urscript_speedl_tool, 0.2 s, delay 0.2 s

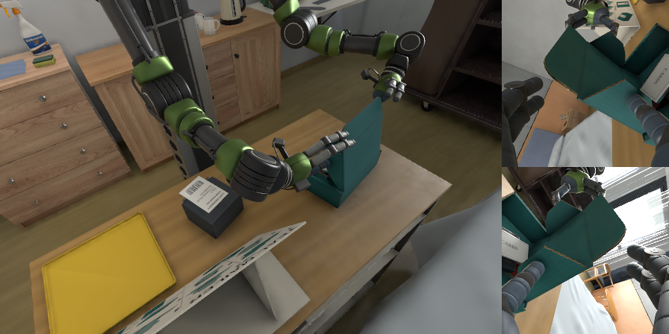R 160 422 435, 87 6 48, 22 -94 -27, 92, tips 0 -55 145, 12 54 147, -12 54 147. L 316 422 593, -46 7 -88, -28 94 22, 93, tips 0 56 145, 12 -54 146, -12 -54 147. Base. Camera 1430, -6 72 69, 100 8 0

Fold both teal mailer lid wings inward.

speedl(in_tool([0.019, 0.010, 0.044, 0.83, 0.06, -0.33]), a=5) # right
rq_move(68) # right
set_thumb([0.000, 0.000, 0.005]) # right
set_index([0.000, 0.000, 0.000]) # right
set_middle([0.000, 0.000, 0.000]) # right
speedl(in_tool([0.019, -0.010, 0.041, -0.81, 0.06, 0.33]), a=5) # left
rq_move(68) # left
set_thumb([0.000, 0.000, 0.000]) # left
set_index([0.000, 0.000, 0.000]) # left
set_middle([0.000, 0.000, 0.000]) # left
set_base([0.000, 0.000, 0.00])
